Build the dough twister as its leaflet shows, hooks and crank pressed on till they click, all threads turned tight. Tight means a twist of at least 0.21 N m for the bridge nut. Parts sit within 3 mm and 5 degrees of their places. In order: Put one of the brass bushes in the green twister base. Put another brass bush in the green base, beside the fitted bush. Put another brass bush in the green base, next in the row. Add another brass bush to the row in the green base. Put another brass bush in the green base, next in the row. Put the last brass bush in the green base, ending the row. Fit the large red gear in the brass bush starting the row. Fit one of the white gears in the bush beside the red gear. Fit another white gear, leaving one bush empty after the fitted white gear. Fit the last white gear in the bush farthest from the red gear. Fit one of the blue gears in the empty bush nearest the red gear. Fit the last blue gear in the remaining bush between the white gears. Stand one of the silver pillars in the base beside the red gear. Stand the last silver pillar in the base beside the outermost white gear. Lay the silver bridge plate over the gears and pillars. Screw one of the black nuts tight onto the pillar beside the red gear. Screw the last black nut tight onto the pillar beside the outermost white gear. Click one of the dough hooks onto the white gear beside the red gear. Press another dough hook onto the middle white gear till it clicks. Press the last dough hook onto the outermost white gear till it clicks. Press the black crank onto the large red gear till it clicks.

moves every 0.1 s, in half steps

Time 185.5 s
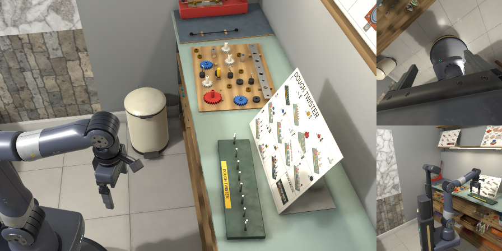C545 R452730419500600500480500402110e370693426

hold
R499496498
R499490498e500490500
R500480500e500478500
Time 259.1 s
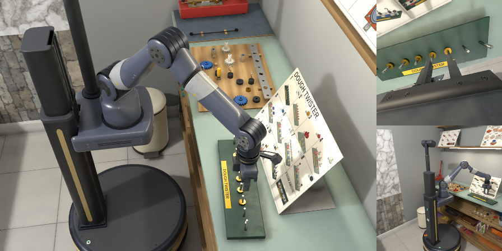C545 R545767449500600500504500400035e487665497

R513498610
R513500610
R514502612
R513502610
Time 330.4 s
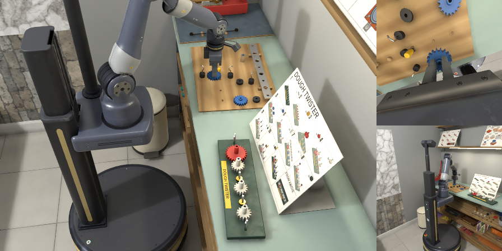C545 R527763583500600500498500400015e471647556

R514496393499502498500
R514498393500502500500
R514498393498502501500
R515498390498502501500
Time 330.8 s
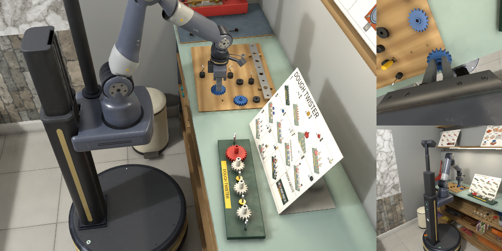C545 R530762560500600501496501400015e470645547

R515498390497502499500
R515498390499504498500
R516496392
R516496392
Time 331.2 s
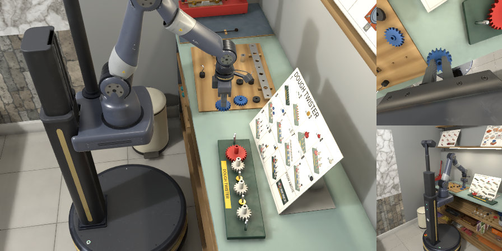C545 R533762536500600501494501400015e471645538

R516498392498502501500
R516498392
R516498392497502499500
R516496392
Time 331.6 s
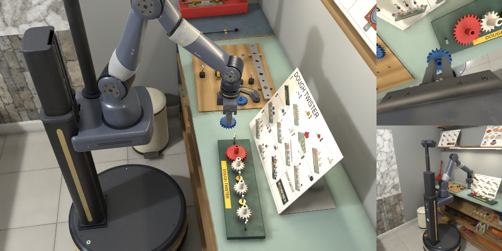C545 R537762513500600501493501400015e474647529

R516498392500502500500
R518498391500504500500
R516498392
R515496394497502499500
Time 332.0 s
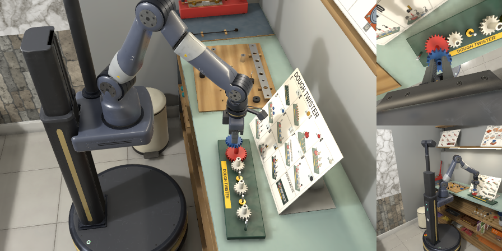C545 R540761489500600501491501400015e478650519

R515498394
R514508397500502500500
R513520407500504500500
R508530438
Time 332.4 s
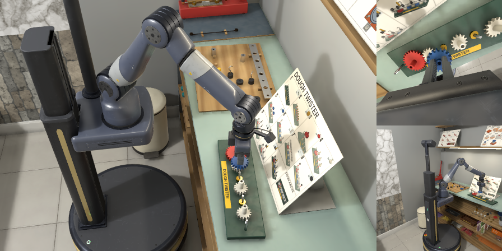C545 R543763470500600501489501401015e483657508

R504534470
R500524493
R499508498
hold
hold
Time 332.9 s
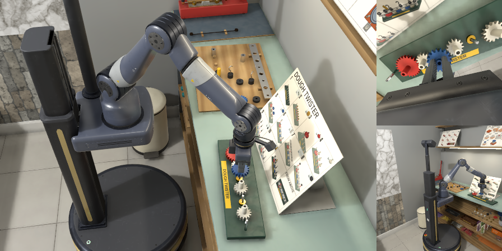C545 R543769466500600501489501401015e486660504

hold
hold
R499498505
hold
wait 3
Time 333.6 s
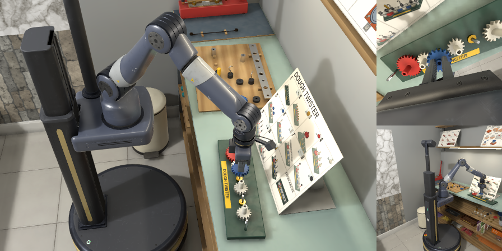C545 R543768467500600501489501401015e485660505

R497504499
R497508499499500498500
R498510501
R498510501
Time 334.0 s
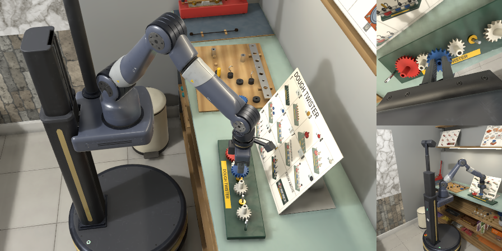C545 R543770467501600500489500401015e486660505

R498510501
R500510500
R500508500
R498508501
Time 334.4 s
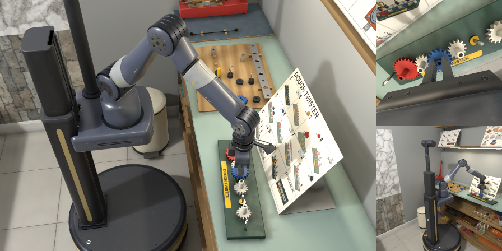C545 R543773467501600500489500401015e487661504

R498508501
R498510501
R498510501
R498510501
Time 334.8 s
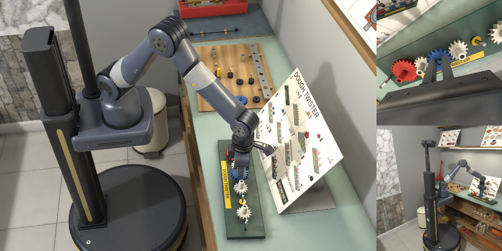C545 R543775467501600500489500401015e487662503

R500510500
R500510500
R498510501
R498508501
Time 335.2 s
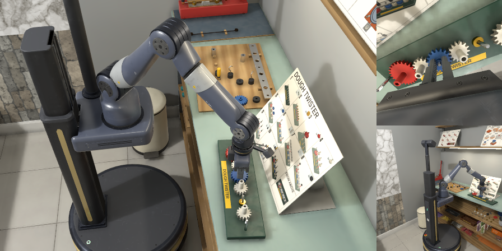C545 R543778467501600500489500401015e488663503

R498508501
R498508501
R500506500
hold
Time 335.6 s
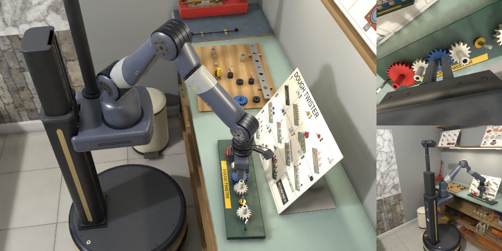C545 R543779467501600500489500401015e489664502

R498500501
hold
R498500501500500500510
R498500501500500500508
hold
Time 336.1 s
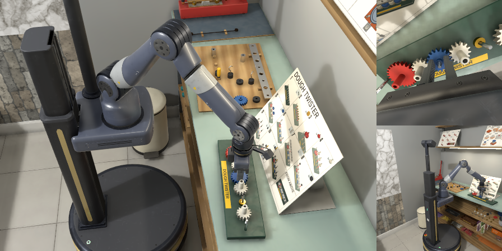C545 R543779467501600500489500401023e489664502

hold
R498496501
R498476501
R499450503500500500505
R501432518500498500500
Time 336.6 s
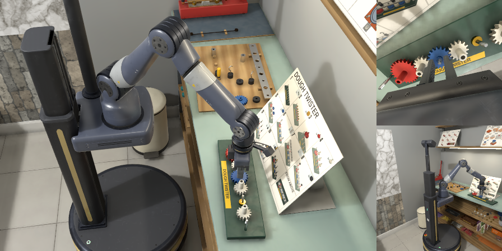C545 R543774467501600500489500401024e487662504

R502430543
R504458574500498500500
R508494597500496500500
R509512608500494500500
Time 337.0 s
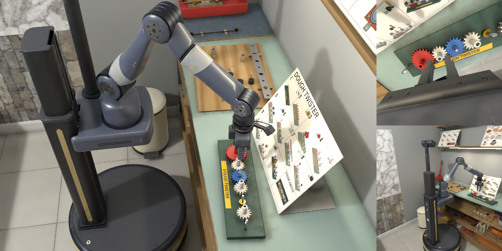C545 R544765481501600500491500400028e483655513

R509512608
R509512608500496500500
R509510608500496500500
R509512608502496499500
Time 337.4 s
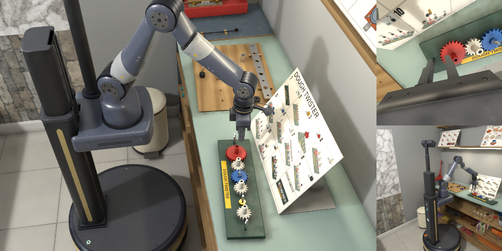C545 R547768505501600499494499400028e485653524

R508512606502496499500
R508512606503496501500
R508512606501496502500
R509512608500496500500
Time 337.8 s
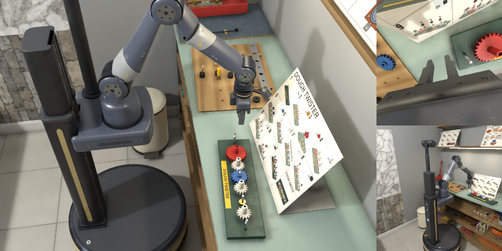C545 R549771529500600499497499400028e487654534

R509510608502494499500
R506510607
R508512606503496501500
R508512606501496502500
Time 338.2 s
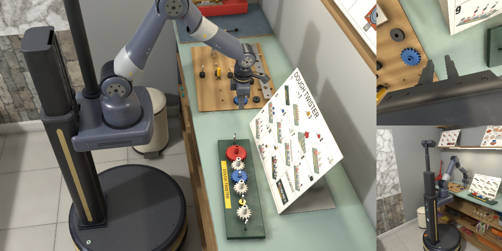C545 R551774552500600500500500400028e490656545

R508510602500496500500
R507508579502496499500
R505504553
R502502527
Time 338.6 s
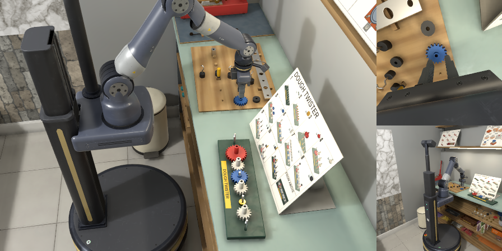C545 R553776570500600500503500400028e492659553

hold
hold
hold
hold
hold
